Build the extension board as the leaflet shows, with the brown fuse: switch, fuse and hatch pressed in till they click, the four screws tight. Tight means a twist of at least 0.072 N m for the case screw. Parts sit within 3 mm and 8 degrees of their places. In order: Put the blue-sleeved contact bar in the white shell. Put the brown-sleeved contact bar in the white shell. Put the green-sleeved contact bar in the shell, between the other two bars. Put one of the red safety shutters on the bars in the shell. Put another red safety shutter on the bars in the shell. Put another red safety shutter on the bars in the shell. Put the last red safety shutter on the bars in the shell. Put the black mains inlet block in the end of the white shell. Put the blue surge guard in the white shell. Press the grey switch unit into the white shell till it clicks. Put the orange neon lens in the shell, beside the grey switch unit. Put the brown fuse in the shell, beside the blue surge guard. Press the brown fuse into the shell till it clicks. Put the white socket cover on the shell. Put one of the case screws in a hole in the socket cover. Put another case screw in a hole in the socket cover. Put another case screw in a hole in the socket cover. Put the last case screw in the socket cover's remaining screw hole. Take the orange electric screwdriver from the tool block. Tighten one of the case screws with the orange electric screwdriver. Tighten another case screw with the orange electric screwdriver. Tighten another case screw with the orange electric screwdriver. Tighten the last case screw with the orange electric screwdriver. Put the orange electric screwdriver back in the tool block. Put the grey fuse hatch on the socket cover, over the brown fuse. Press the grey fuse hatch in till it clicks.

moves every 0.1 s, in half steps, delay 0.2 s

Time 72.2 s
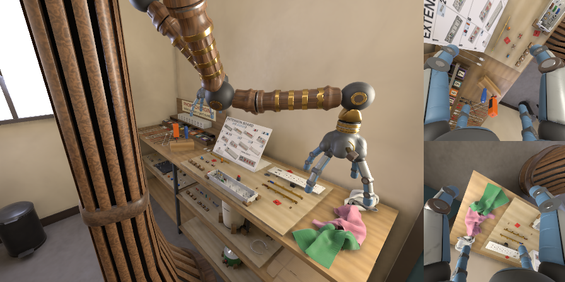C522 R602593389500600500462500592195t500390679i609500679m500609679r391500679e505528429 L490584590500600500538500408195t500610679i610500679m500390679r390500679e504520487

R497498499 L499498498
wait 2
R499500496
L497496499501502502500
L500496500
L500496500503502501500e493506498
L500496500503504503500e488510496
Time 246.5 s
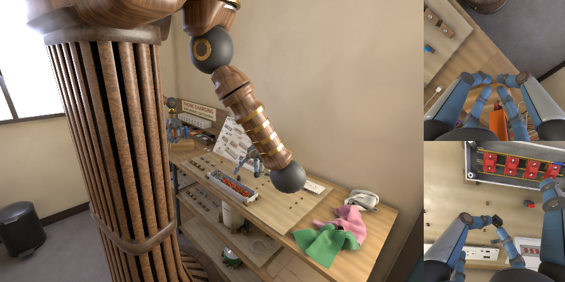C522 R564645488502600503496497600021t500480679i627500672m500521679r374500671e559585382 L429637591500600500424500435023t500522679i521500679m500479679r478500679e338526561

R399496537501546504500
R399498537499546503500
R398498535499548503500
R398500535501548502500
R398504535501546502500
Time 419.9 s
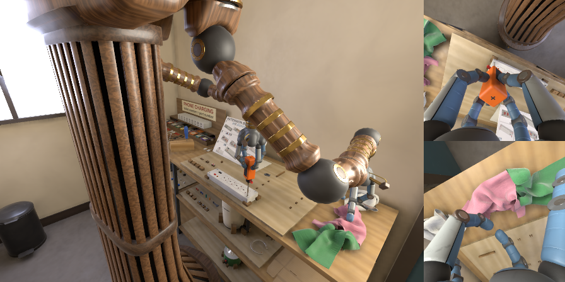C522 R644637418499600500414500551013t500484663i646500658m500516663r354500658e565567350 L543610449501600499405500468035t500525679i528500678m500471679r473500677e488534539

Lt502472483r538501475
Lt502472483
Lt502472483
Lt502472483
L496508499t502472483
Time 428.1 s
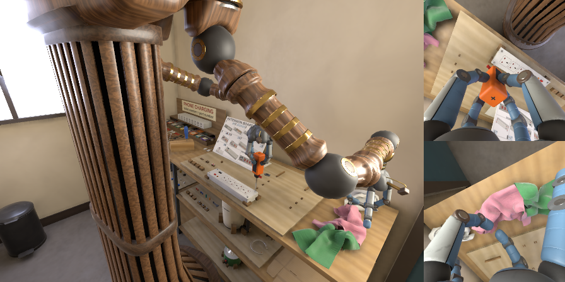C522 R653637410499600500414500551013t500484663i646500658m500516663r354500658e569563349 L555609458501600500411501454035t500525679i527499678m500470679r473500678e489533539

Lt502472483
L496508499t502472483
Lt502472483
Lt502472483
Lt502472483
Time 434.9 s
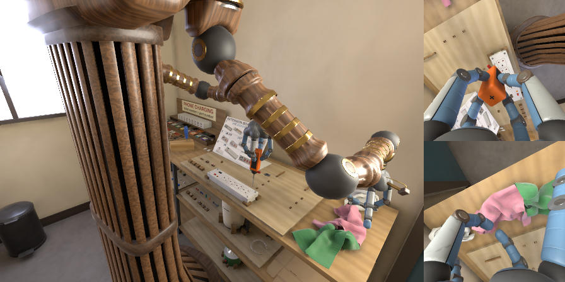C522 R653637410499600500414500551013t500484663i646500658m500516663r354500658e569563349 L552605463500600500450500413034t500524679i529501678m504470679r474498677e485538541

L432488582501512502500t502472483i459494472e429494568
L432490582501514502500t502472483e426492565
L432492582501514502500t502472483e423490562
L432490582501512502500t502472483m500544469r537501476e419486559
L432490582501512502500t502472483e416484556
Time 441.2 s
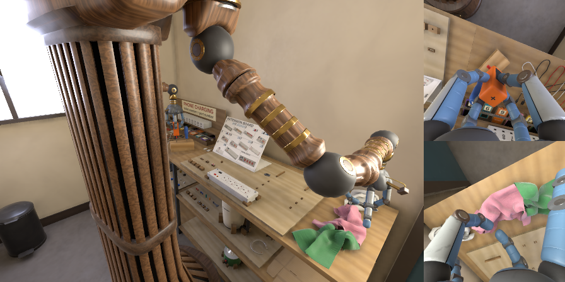C522 R653637411500600500414500551013t500484663i646500658m500516663r354500658e569563349 L428619619501600498403500476035t500525679i527499678m500470679r473500678e343513568

Lt500499500i499500500m500501500r501500500
Lt500501500i501500500m500499500r499500500
Lt500501500i501500500m500499500r499500500
Lt500502499i501500499m500499499r499500499
Lt500502499i502500499m500498499r498500499
Lt500511499i509500500m500492499r491500500
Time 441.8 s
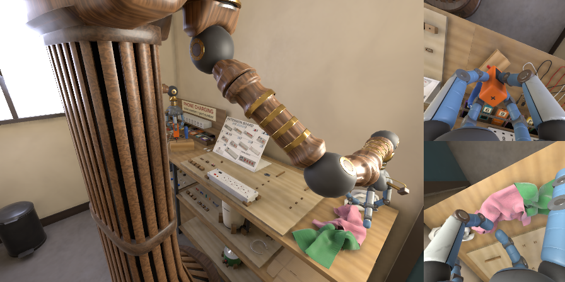C522 R653637410499600500414500551013t500484663i646500658m500516663r354500658e569563350 L428621619501600499403501476040t500527680i530499679m500468680r470500678e343515568

Lt500512500i512500501m500490500r487500501
Lt500509500i508500501m500494500r491500501
Lt500503500i502501500m500499500r497500500
Lr502500500
Lm500502500
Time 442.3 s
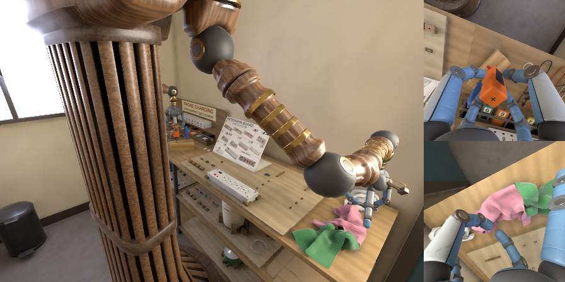C522 R653637411500600500414500551013t500484663i646500658m500516663r354500658e569563349 L428621619501600499403501476060t500539679i540499679m500459679r460500679e343515568

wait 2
Rt500496503m500504503
Rt500476514m500524514
Rt500444521m500558521
Rt500425514m500580514
Rt500434502m500565503
Rt500458495m500543495
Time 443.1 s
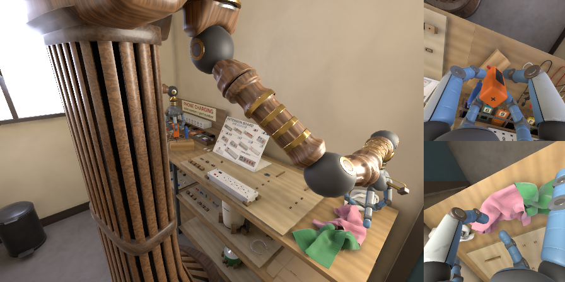C522 R653637410500600500414500551059t500459678i646500658m500538677r354500658e569563349 L428621619501600499403501476058t500539679i539500678m500461679r462500678e343515568

hold
hold
Rt500499499m500503499
R494500507t500510499m500496499 L499492498
R485500518t500515499m500490499 L497478499
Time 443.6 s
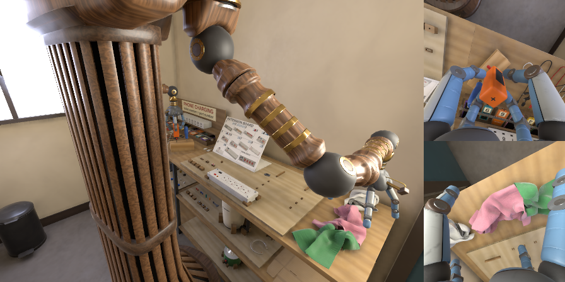C522 R653637411500600500414500551195t500391680i646500658m500608680r354500658e569563349 L428621619501600499403501476058t500539679i539500678m500461679r462500678e343515568

R479500529m500489500 L497460499
R476500534t500508500m500489500 L497444499e495466504
R475502537t500504500m500488500 L497442499e498466505
R473502537t500504500m500489500 L499454498e499474504
R473502537t500505500m500489500 L499474498
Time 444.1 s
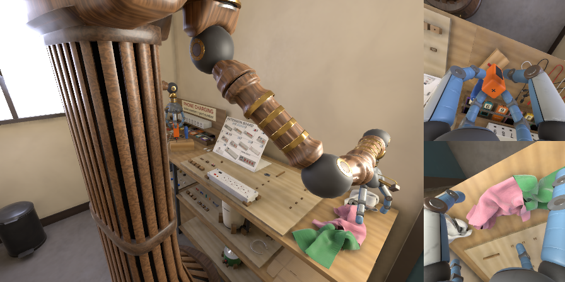C522 R649637416500600500414500551172t500406679i646500658m500597679r354500658e568565351 L428613619501600499403501476058t500539679i539500678m500461679r462500678e342510568

R473502537t500507500m500489500
R474500539t500507500m500489500
R475500537t500508500m500489500 L499498498
R473500537t500508500m500488500
R473502537t500508500m500488500
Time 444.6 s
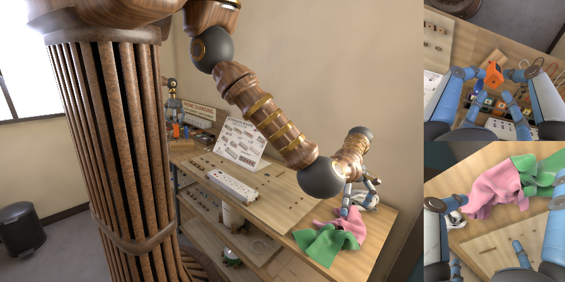C522 R643638426500600500414500551149t500413679i646500658m500582679r354500658e567568355 L428607619501600499403501476058t500539679i539500678m500461679r462500678e341506568

R475502537500498500500t500508500m500488500e506504517
R475502537t500508500m500488500e506502517
R475502537t500507500m500488500e504506518
R475502537t500511500m500488500
R473500537t500512500m500487500
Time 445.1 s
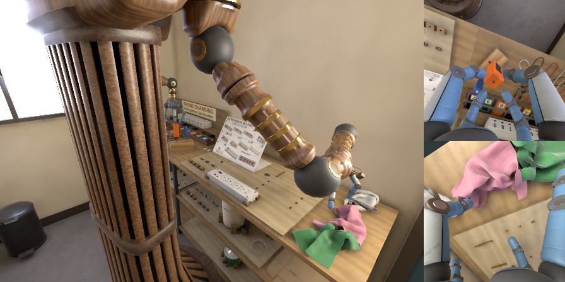C522 R636638438500600499414500550116t500427679i646500658m500563679r354500658e567570359 L428606619501600499403501476058t500539679i539500678m500461679r462500679e341506568

R473500537t500512500m500487500
R475502537t500512500m500487500
R475502537t500512500m500487500
R475500537t500512500m500487500
R475500537t500512500m500487500
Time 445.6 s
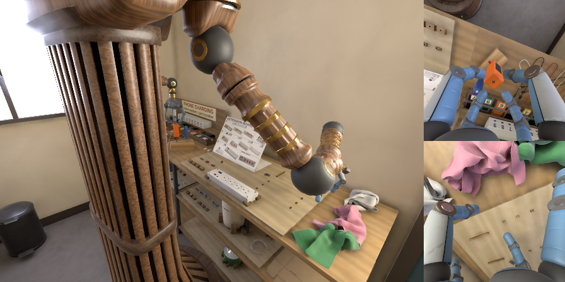C522 R629639448500600499414500550081t500444679i646500658m500544679r354500658e568573364 L428606619501600499403501476058t500539679i539500678m500461679r462500678e341506568

R473502537t500512500m500487499
R473502537t500512500m500493499
R475502537t500512500m500494499
R475502537t500512500m500496500
R474502535t500504500m500498500
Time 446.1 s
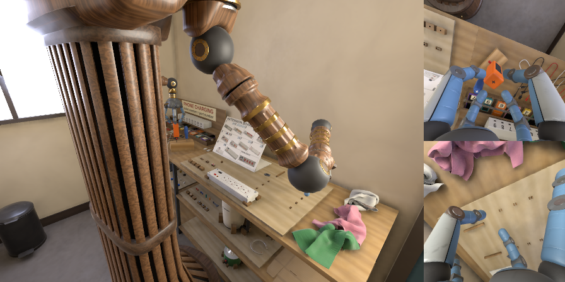C522 R622640459500600499414500550044t500463679i646500658m500526679r354500658e568575370 L428607619501600499403501476058t500539679i539500678m500461679r462500679e341506568

R474502535502498499500t500503498i498500502m500493497r503500503
R475502537t500502500i500500499m500499500r500501500
R475502537t500502500m500499500
R475500537t500504499i498500501m500497499r502500501
R475500537t500505498i496500503m500494497r505500504
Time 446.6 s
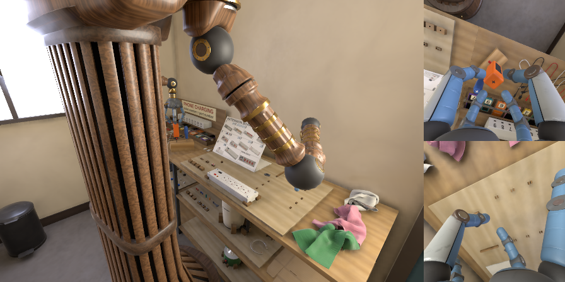C522 R615641470500600500413500550028t500473678i645500658m500520677r355500658e568577377 L428607619501600499403501476058t500539679i539500678m500461679r462500679e341506568

R475502537t500501501i505500496m500501501r497499497
R474504535t500501500i506500494m500499500r495500495
R474502535t500502499i504500497m500497499r497500498
R475502537t500500501i506500495m500502501r494500494
R475504537t500500501i505500496m500504501r495500496
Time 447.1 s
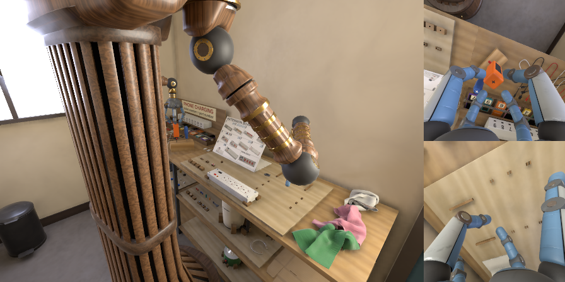C522 R608641480500600500413500550024t500476678i640500663m500519678r360500663e569578384 L428607619501600499403501476058t500539679i539500678m500461679r462500679e341506568

R475504537m500506502r495500495
R477502536i503500497m500503501
R475502537
R474502535e509494531
R474504535500498500500e509494531
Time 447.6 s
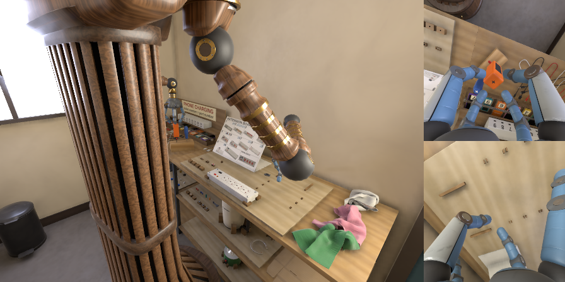C522 R601642491500600500413500550026t500477679i645500659m500522678r355500658e569579392 L427607619501600499403501476058t500539679i539500678m500461679r462500679e341506568

R476504534
R475504537
R477504536
R476506534
R476508534
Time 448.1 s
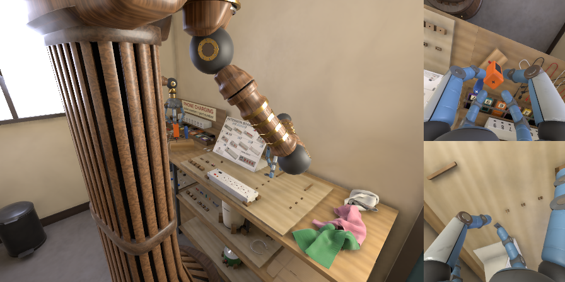C522 R594643502500600499413500549026t500477679i646500657m500523679r355500658e570579401 L427607619501600498403501476058t500539679i539500678m500461679r462500678e341506568

R476510534
R479514531
R485518523
R490514512
R495508504
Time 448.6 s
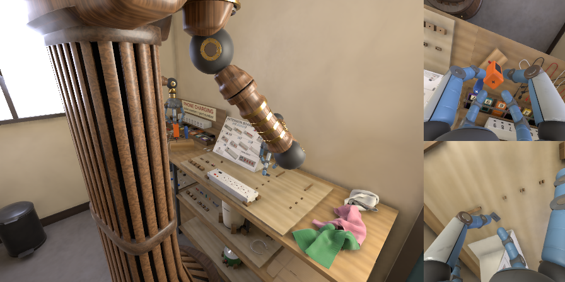C522 R588646512500600499413500549026t500477679i646500657m500523679r355500658e570579409 L427607619501600498403501476058t500539679i539500678m500461679r462500679e341506568

hold
hold
hold
hold
hold
R501500496 L502498495
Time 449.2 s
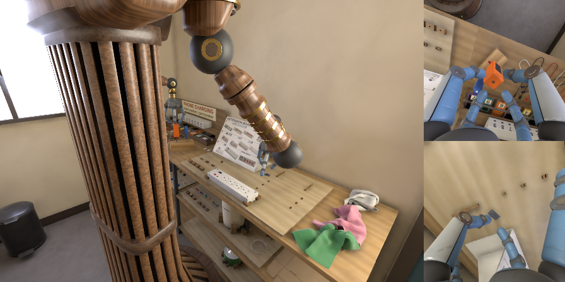C522 R587649514500600499413500549026t500477679i646500657m500523679r355500658e569579411 L427607619501600498403501476058t500539679i539500678m500461679r462500679e341506568

hold
R501498497
R501498497
hold
R501502497
R501510497
R501520496502502499500
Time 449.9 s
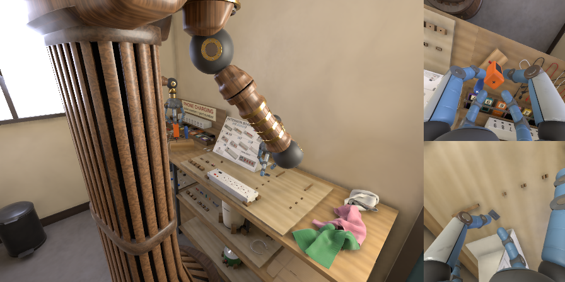C522 R587649514500600500413500549026t500477679i646500657m500523679r355500658e569579411 L428607619501600498403501476058t500539679i539500678m500461679r462500679e341506568

R501528496
R501532497500502500500
R499534498
R499530498
R499522498
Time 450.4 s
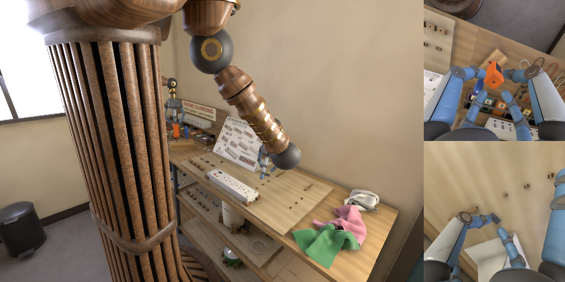C522 R587655514500600500413500550026t500477679i646500657m500523679r355500657e567581411 L428607619501600499403501476058t500539679i539500678m500461679r462500678e341506568

R501514496
hold
hold
R499500498
R499500498t500505500m500496500
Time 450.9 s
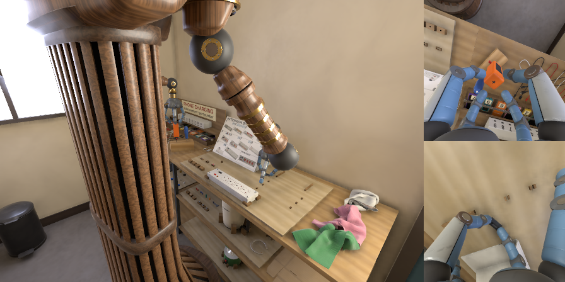C522 R587661514500600500413500550026t500477679i646500657m500523679r355500658e566582412 L428607619501600498403501476058t500539679i539500678m500461679r462500679e341506568

hold
Rt500505500m500495500
Rt500505500m500495500
Rt500505500m500495500
Rt500502499i499500501m500497498
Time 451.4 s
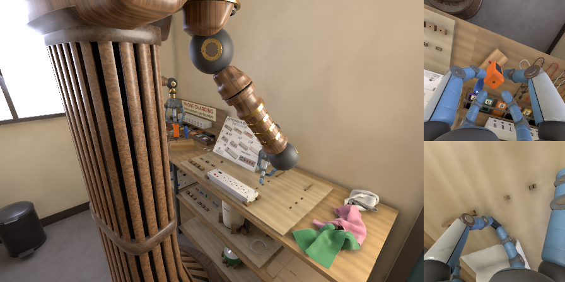C522 R587661514500600500413500550018t500482679i646500657m500519679r355500658e566582412 L428607619501600498403501476058t500539679i539500678m500461679r462500678e341506568

Rt500504496i494500505m500492495r503500503
Rt500505496i493500506r507500506
Rt500505497i492500506r508500506
Ri492500506r508500506
R501496497i492500506r508500506
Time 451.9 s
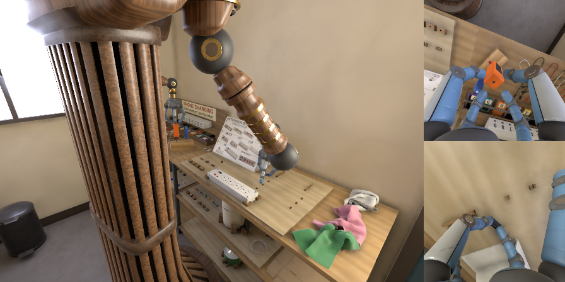C522 R587661514500600500413500550017t500482679i642500661m500519679r357500660e566582412 L428607619501600498403501476058t500539679i539500678m500461679r462500679e341506568

R501492497i492500505r508500505
R499484498i492500505r508500505
R499476496i492500505r508500505
R501474496i493500504r506500504
R501474497i493500504r506500503
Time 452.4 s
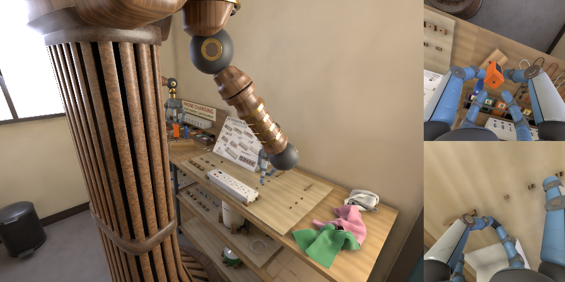C522 R587659514500600500413500550017t500482679i630500669m500519679r370500669e566582411 L428607619501600498403501476058t500539679i539500678m500461679r462500679e341506568

R501482497r505500503e512488504
R501490497
hold
hold
hold
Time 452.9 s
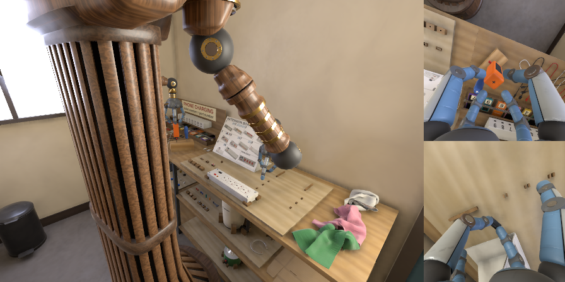C522 R587654514500600500413500550017t500482679i622500674m500519679r378500674e568580411 L428607619501600498403501476058t500539679i539500678m500461679r462500679e341506568

R498480490500502500500
R495462481500504500500
R477458460502510499500
R452462443502516499500
R427474446500520500500
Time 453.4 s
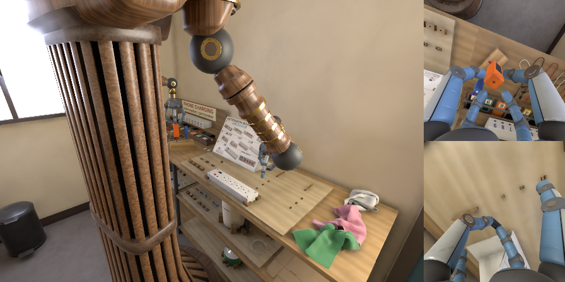C522 R586648511500600500415500552017t500482679i621500674m500519679r378500674e568580409 L428607619501600498403501476058t500539679i539500678m500461679r462500679e341506568

R410488456500520500500
R400498471500518500500
R395502481497518499500
R394504490497520499500
R394506496500518500500
